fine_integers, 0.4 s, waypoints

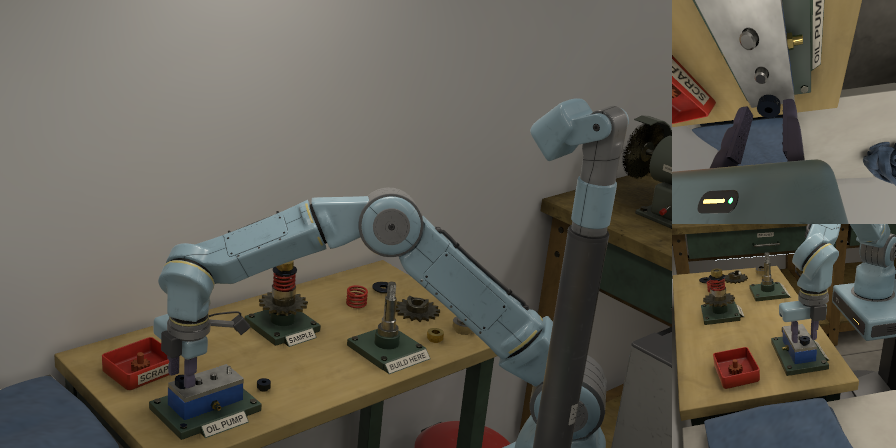R 474 465 88, 1 1 -100, -100 -4 -1, 37. Base. Camera -824 1228 1029, 71 -58 -40, -61 -79 6
47401,46513,8761,-22599,21633,39,3719,0,0,0

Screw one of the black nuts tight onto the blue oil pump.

48065,45184,8716,-29558,10153,-3,3719,-5,0,0
